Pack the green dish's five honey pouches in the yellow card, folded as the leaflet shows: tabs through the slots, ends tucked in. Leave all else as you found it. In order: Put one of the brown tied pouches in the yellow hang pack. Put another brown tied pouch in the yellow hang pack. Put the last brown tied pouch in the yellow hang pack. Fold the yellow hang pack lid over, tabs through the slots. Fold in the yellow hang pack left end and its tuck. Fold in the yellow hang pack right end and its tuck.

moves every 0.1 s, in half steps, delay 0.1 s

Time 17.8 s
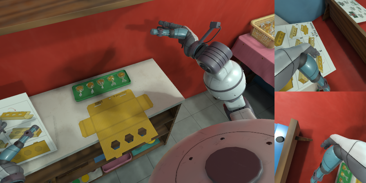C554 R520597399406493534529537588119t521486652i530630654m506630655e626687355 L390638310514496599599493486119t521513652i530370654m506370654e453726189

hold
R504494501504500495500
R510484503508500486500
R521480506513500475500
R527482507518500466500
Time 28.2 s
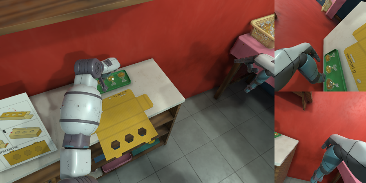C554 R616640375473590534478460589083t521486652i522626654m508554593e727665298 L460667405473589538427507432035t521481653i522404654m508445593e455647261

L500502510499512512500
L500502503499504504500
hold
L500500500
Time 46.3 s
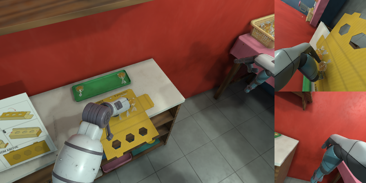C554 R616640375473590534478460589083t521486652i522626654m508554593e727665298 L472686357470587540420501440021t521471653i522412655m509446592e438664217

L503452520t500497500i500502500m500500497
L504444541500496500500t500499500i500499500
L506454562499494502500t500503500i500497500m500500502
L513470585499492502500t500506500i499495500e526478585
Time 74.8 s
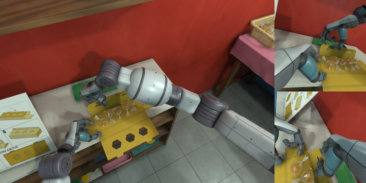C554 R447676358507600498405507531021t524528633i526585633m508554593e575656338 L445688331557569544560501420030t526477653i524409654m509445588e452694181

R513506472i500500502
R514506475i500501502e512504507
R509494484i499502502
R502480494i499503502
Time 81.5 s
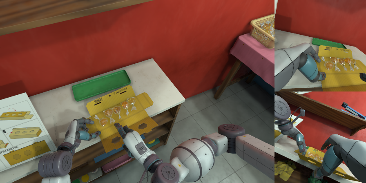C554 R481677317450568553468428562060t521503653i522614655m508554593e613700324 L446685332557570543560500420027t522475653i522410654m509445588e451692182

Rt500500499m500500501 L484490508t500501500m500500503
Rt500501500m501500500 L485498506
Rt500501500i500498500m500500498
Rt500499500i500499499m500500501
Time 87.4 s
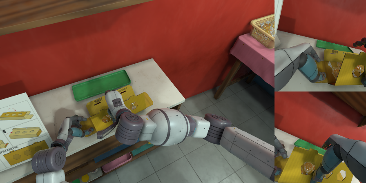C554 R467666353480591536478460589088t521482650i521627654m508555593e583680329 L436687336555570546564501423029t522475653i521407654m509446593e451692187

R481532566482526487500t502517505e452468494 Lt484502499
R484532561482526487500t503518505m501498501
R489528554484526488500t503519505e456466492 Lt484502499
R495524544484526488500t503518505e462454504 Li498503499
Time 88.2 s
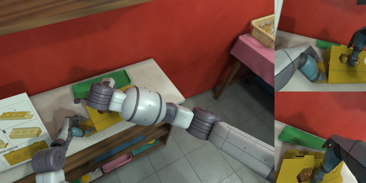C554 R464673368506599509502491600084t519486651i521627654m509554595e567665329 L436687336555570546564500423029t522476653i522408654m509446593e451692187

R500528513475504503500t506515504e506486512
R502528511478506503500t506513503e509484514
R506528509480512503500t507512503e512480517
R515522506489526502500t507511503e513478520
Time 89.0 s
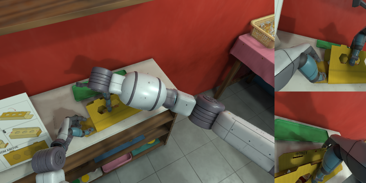C554 R467677368504599484522515596083t518488652i522628653m508554591e569650337 L436687336555570546564500423029t522476653i522408654m509446593e451692187

R514510501516530495500t511513504i499503499m500499503e509424524 Lt482503498
R509516504t513513505m500499504e506460512
Rt515515505 Li498504500
Rt516516505
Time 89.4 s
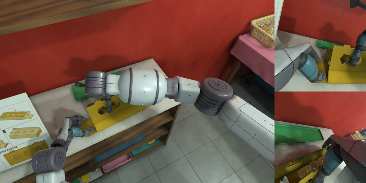C554 R471675366505599490537508592089t516483650i521630652m509555593e571634342 L436687336555569546564501423029t522476653i522408655m509446593e451692187

Rt517517506
Rt517517506m499499503
Rt518518505
R500516510t519519506i500499500
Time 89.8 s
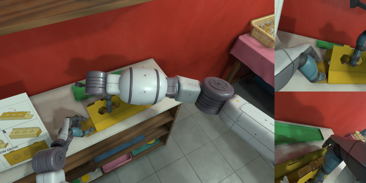C554 R471676366505599489537508593090t516483650i521631652m509555593e571634342 L436687336555569546564501423028t522476653i522408655m509446593e451692187

R502508511t520521507m499497502
R503494510t521521507e504484505 Lt483504499i498502499
R502476507t521521506e502468507
R500464503502504507500t521521506i500499501m499497500e515460514
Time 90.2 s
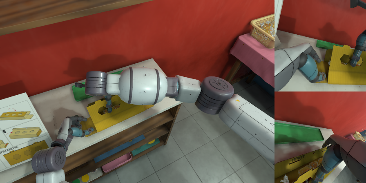C554 R471674366505599490536507593088t518484651i522630652m508555596e572631343 L436687336555569546564500423028t522476653i522409655m509446593e451692187

R498462496496492515500t520520505e535462524
R495468486491482518500t515515503m500497498e553460530
R493476480488474523500t507506500m501500497e557454533 Li497501499
R491478476486470525500t498498499m501502498e566456532
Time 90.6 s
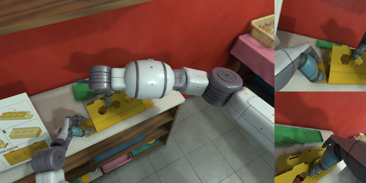C554 R471667364499599488528512595067t538503656i522629653m508552595e578625347 L436687336556570546564500423028t522476653i522409655m509446593e450692187

R494478475485466524500t496492499e568474529 Lt483504498i497500499
R494480475484464525500t494490499e564498525 Li497500500
R492482477483464525500t490489498 Lt484504498
R491482476483464525500t488491497e551538516
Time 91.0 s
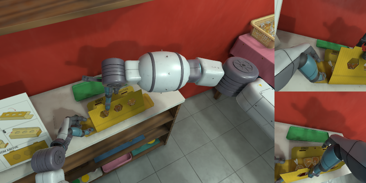C554 R469661357486596475498525597077t533494655i522629653m508554593e593620354 L436687336556569546564500423028t522476653i522409654m509446593e450692187

R491480476483464525500e542546511 Lt484504499
R491482476483464525500t495496499 Li497499500
R490480477483464525500
R492486481487472520500 Lt485505499
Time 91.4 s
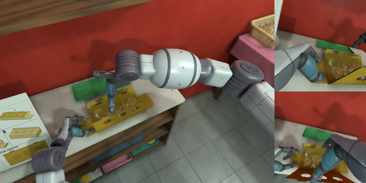C554 R468656351479590462472532591084t522487652i522629653m508554593e599626356 L436687336555570546564500423028t522476653i522409654m509446593e450692187

hold
R496504499498496503500 Li497499500
hold
Li497498500
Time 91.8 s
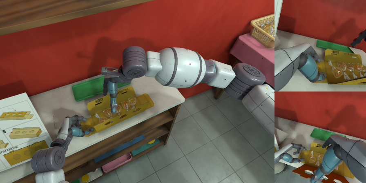C554 R467653348477586454458533584085t522486652i522629653m508554593e603630356 L436687336555570546564500423028t522476653i522409655m509446593e450692187

hold
hold
Lt486506499
hold
Li497497500
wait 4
Lt487506499i497496500
hold
hold
Lt487507499
hold
Li496495500
hold
Lt487507499
hold
hold
hold
Li496494500
hold
hold
hold
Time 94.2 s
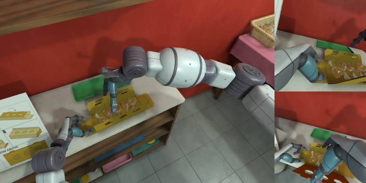C554 R467653348477586454458534584085t522486652i522629653m508554593e603630356 L436687336555570546564501423029t522476653i522409654m509446593e451692187

Lt488507499
Li496493500
hold
hold
hold
hold
Lt488506500i496493501
hold
hold
Li496492500
hold
hold
Li496492500
hold
Li496491500
hold
hold
Lt489507500
hold
hold
hold
Li496491500
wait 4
Lt489508500
hold
hold
Li496490500
hold
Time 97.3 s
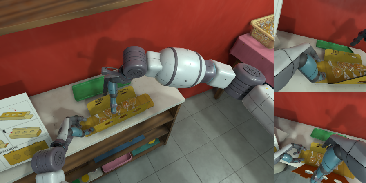C554 R467653348477586454458534584085t522486652i522629653m508554593e603630356 L436687336555570546563501423029t523476653i522408654m509446593e451692187

hold
Lt489509500
hold
hold
hold
hold
hold
hold
Lt489510499
hold
L500534503
hold
hold
Lt489509500
hold
Li496489500
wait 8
Lt489508500
hold
hold
hold
Li495489501
hold
hold
hold
hold
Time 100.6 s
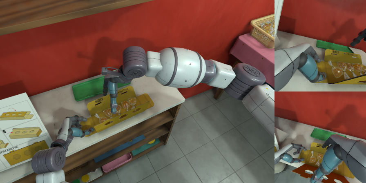C554 R467653348477586454458534584085t522486652i522629653m508554593e603630356 L436687336555570546564501423028t523476653i522408655m509446593e451692187

Li495488500
hold
hold
Li495487499
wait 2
Li496489500
hold
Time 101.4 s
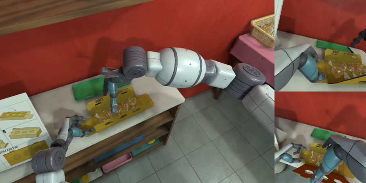C554 R467653348477586454458534584085t522486652i522629653m508554593e603630356 L436687336555570546563501423030t523476653i521406654m509446593e451692187

Li496490500
hold
hold
Li496491500
hold
hold
Li496492500
hold
hold
Li496492501
Li496493501
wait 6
Li496493500
hold
Lt489507500
Li496493499
hold
hold
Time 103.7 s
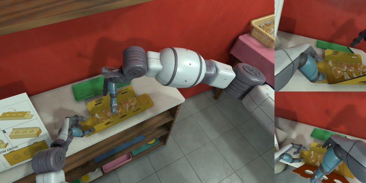C554 R467653348477586454458534584085t522486652i522629653m508554593e603630356 L436687336555570546564501423029t523476653i521407655m509446593e451692187

Li497494500
hold
hold
Li497495500
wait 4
Lt489507499i497496500
hold
hold
L502534501i497496501
hold
Lt489506500
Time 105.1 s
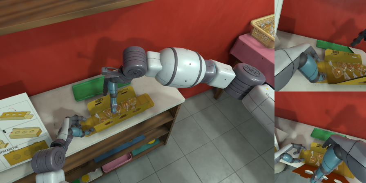C554 R467653348477586454458534584085t522486652i522629653m508554593e603630356 L436687336555570546564501423030t523477653i522407654m509446593e451692187

Lt489505500
Li497496500
hold
hold
Lt489505499
hold
hold
Lt489504500
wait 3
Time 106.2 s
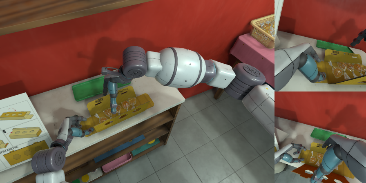C554 R467653348477586454458534584085t522486652i522629653m508554593e603630356 L436687336555570546564501423030t523477653i522407655m509446593e451692187

Lt489504499i497497500
hold
hold
hold
hold
Lt489503500
hold
hold
hold
Lt489503499
Li498498500
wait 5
Lt488502500
hold
Li497499500
hold
hold
Lt489502499
hold
hold
hold
R507500475515500504500t500505502i500493502
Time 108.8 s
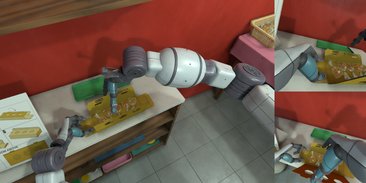C554 R467653348477586454458534584085t522486652i522629653m508554593e603630356 L436687336555570546563501423029t523476654i522407655m509446593e451692187

R518496446530500510500t500509502i500490502 Li498500500
R526492429538500513500t500511501i500488501e536488509 Lt488502499
R526496432537500511500t500511500i500489500
R519504444533500510500i500490500
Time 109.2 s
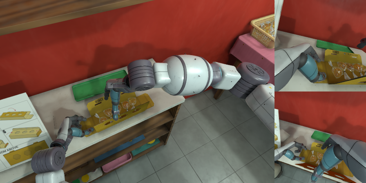C554 R471652340471591469457516589072t522494653i522618655m508554593e608629358 L436687336555570546564501423029t523477653i522407655m509446593e451692187

R513514457527500508500i500490500
R505526476518500506500t499502499i499490500
R502534491514500505500t499506500i499490500
R498544503509500502500t500509500i500490500e507516500
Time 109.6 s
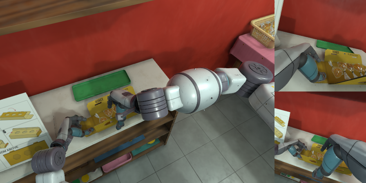C554 R475653331464593489457494590057t522502653i521605655m508554593e610629358 L436687336555570546564501423030t523477653i522407655m509446593e451692187

R496546509506500502500t500510500i500495500e506514499 Li498500499
R494532508t500510500i500495500e506512499
Rt500510500i500497500 Lt488502499
Rt500499500i500498500
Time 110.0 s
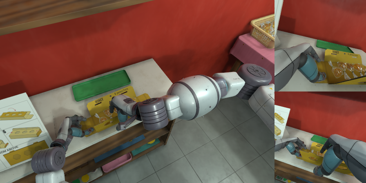C554 R475661331462592493457489590039t521515654i521595655m509554593e611633358 L436687336555570546563501423030t523477653i522407654m509446593e450692187

Rt500502499i501494499m500500499 Li498501500
Rt500501500i500499500 Lt488501499
Rt500505500i500498500
Rt500505500i500496500m500500501
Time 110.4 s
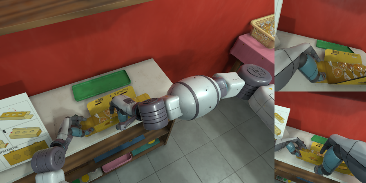C554 R475661331462592493457489590035t521517653i522591654m509554592e611633358 L436687336555570546563501423030t523477653i522407654m509446593e450692187

Rt500505500 Li498502501
Rt500505500i501495500
Rt500505500i501496500
Rt500505500i500496500 Lt488500499
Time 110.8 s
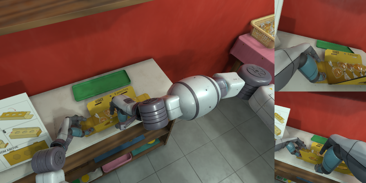C554 R475661331462592493457489590026t521524653i523587655m509554593e611633358 L436687336555570547564501423030t523477653i522408655m509446593e451692187

Rt500505500i500496500
Rt500505500i500496500
Rt500505500i501496500
Rt500505500i501496500 Lt488499499
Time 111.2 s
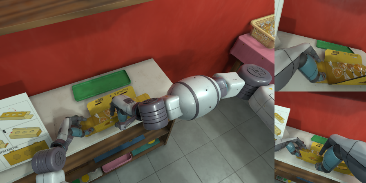C554 R475661331462592493457489590019t522529653i523583655m509554593e611633358 L436687336554570547564502423030t523477653i522408655m509446593e451692187

Rt500505500i501496500 Li498501499
Rt500505500i500496500
Rt500505500i500496500 Li498501499
Rt500505500i500496500
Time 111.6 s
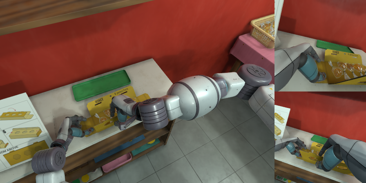C554 R475661331462592493457489590009t522536653i524577655m509554593e611633358 L436687336555570546564501423030t523477653i522407655m509446593e451692187

Rt499505500i500496500
Rt499505500i500496500
Rt500505500i501496500 Lt488499499
Rt500505500i500495500
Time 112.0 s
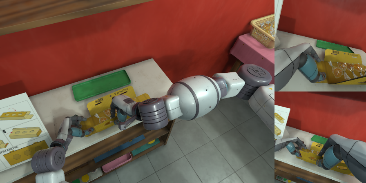C554 R475661331462592493457489590001t521541653i524573655m509554593e611633358 L436687336555570546563501423030t523477653i522407654m509446593e451692187

Rt500505500i500496500 Li498502500
Rt500505500i501495500
Rt500505500
Rt501505498i501496498m500500499
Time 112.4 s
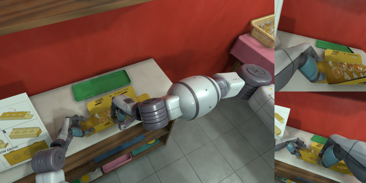C554 R475661331462592493457489590000t521547654i525568655m509554593e611633358 L436687336555570546564501423030t523477653i522407654m509446593e451692187

Rt501510496i501490496m500500496 Li498503500
Rt502516493i503484493
Ri503485494m500500496 Lt488498499
Rt502515495i503485494m500500496
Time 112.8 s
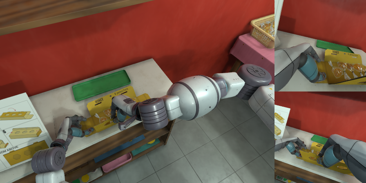C554 R475661331462592493457489590000t522549653i525566655m509554590e611633358 L436687336555570546564501423030t523477653i522408655m509446593e451692187

Rm500500496
Rm500500496
R496502502
Rm500500496
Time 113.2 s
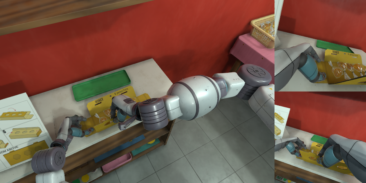C554 R475661331462592493457489590000t522549653i526566655m509554584e611633358 L436687336555570546564501423030t523477653i522408655m509446593e451692187

hold
R495502504m500500496
hold
Rm500501498
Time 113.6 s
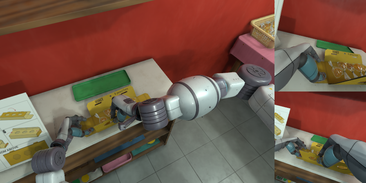C554 R474661331462592493457489590000t522549653i526566655m509554580e611633358 L436687336555570546564501423029t523477653i522408655m509446593e451692187

hold
R492500517489500494500
R485498536477500488500
R479498547469500484500
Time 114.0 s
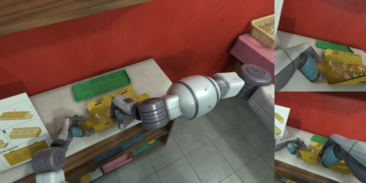C554 R474660332463593491457492590000t522549653i526566655m509555579e611633358 L436687336555570546564501423029t523476653i522407655m509446593e451692187

R482500544465500483500e486490499 Li498503499
R484506538464500485500e484492498
R485510534465500483500
R486514532465500483500 Li498504500
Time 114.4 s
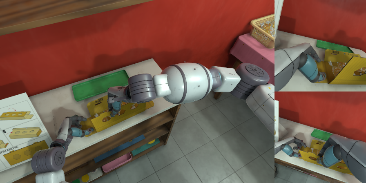C554 R471660339475591467458521588000t523549653i526566655m509555579e606631357 L436687336555570546563501423029t523476653i522407654m509446593e451692187

R487518530465500483500
R489524527465500483500
R491530526465500483500 Lt487497498
R494538518465500483500
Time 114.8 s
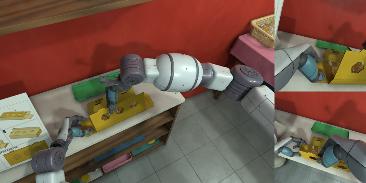C554 R469661343484584448461543581000t523549653i526566654m509555579e601632355 L436687336555570546564501423029t523477653i522408655m509446593e451692187

R496546512466500482500
R500550503474500485500e480518490
R505548496486500492500
R505534496495500496500
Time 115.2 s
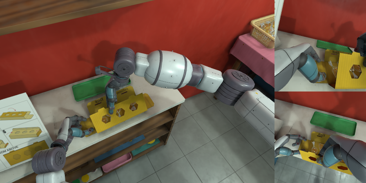C554 R468667344493571430467564569000t523549653i526566654m509555579e594635353 L436687336555570547564502423030t523477653i522408655m509446593e451692187

R504522498 Li498504499
R503502500509500502500
R504484495523500510500 Lt487496499
R505470494532500514500
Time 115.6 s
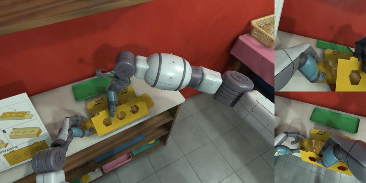C554 R469669343492573432466563570000t523549653i526566654m509555579e597636354 L436687336555569547564501423030t523477653i522408655m509446593e451692187

R505468494535500517500
R501480498526500512500
R500496503
hold
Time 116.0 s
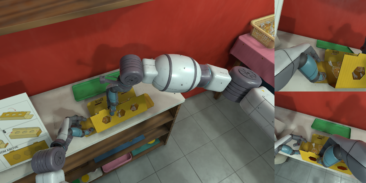C554 R470663342485583447461544581000t523549653i526566654m509555579e601633355 L436687336555570546564501423029t523476653i522407655m509446593e451692187

hold
R498504503
hold
Li499505499
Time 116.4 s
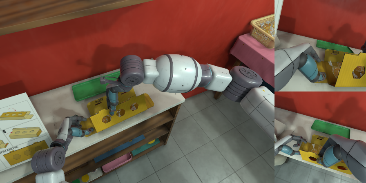C554 R470663342484584448461543581000t523549653i526566654m509555579e602633356 L436687336555570546564501423029t523476653i522407655m509446593e451692187

hold
hold
R498504503
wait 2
Li499505500
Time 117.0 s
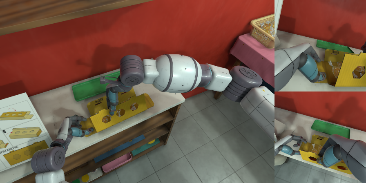C554 R470662342484584448461543581000t523549653i526566654m509555579e601633355 L436687336555570546564501423029t523476653i522408654m509446593e451692187

Rt500509497i500491497
Rt500502500i500498500
Rt500499500i501500500
Ri501500500
Rt500500499i500501499
Rt500500499i500501499
